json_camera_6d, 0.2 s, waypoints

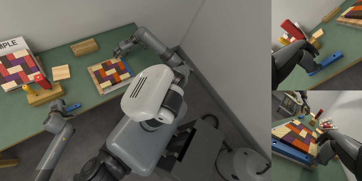R -107 -249 996, -39 48 79, -83 18 -52, 60, tips 16 8 123, 27 84 125, 6 85 125, -13 40 66. L -428 105 827, -16 29 95, 45 87 -19, 33, tips 17 -22 123, 26 -71 125, 6 -71 124, -13 -40 67. Base. Camera 905, 10 -40 -91
{"right": {"position": [-0.107, -0.249, 0.996], "rotation": [0.390, 0.860, -0.329, -0.834, 0.178, -0.523], "gripper": 0.060, "thumb": [0.016, 0.008, 0.123], "index": [0.027, 0.084, 0.125], "middle": [0.006, 0.085, 0.125], "ring": [-0.013, 0.040, 0.066]}, "left": {"position": [-0.428, 0.105, 0.827], "rotation": [0.877, -0.401, 0.265, 0.455, 0.871, -0.188], "gripper": 0.033, "thumb": [0.017, -0.022, 0.123], "index": [0.026, -0.071, 0.125], "middle": [0.006, -0.071, 0.124], "ring": [-0.013, -0.040, 0.067]}, "base": [0.000, 0.000, 0.000]}

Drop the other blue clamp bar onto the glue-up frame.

{"right": {"position": [-0.103, -0.257, 0.995], "rotation": [0.390, 0.859, -0.331, -0.841, 0.186, -0.507], "gripper": 0.060, "thumb": [0.016, 0.008, 0.123], "index": [0.027, 0.085, 0.125], "middle": [0.006, 0.085, 0.125], "ring": [-0.013, 0.040, 0.066]}, "left": {"position": [-0.429, 0.107, 0.832], "rotation": [0.877, -0.401, 0.265, 0.455, 0.871, -0.188], "gripper": 0.033, "thumb": [0.017, -0.022, 0.123], "index": [0.026, -0.071, 0.124], "middle": [0.006, -0.071, 0.124], "ring": [-0.013, -0.040, 0.067]}, "base": [0.000, 0.000, 0.000]}
